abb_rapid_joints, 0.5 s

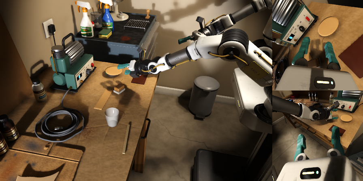R joints 2 -14 3 143 -72 -44 -134, 427 -44 1105, 68 67 -29, 72 -69 10, 72. L joints 4 47 19 82 -16 -12 126, 708 46 980, 86 -30 -41, -51 -46 -73, 41. Torso joints 610. Camera 449 905 1500, 18 -79 -59, -97 -24 2
T_ROB_R: MoveAbsJ [2.4,-14.3,3.4,142.7,-72.3,-44.1,-134.3], vmax, fine, tool0;
T_ROB_R: g_MoveTo 72.0;
T_ROB_L: MoveAbsJ [4.4,47.2,19.1,82.1,-16.0,-12.3,125.9], vmax, fine, tool0;
T_ROB_L: g_MoveTo 41.3;
Set_torso [609.9];

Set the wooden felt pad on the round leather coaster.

T_ROB_R: MoveAbsJ [2.4,-14.3,3.4,142.7,-72.3,-44.0,-134.3], vmax, fine, tool0;
T_ROB_L: MoveAbsJ [22.2,49.0,35.9,89.4,-18.5,-15.1,136.3], vmax, fine, tool0;
T_ROB_L: g_MoveTo 54.1;
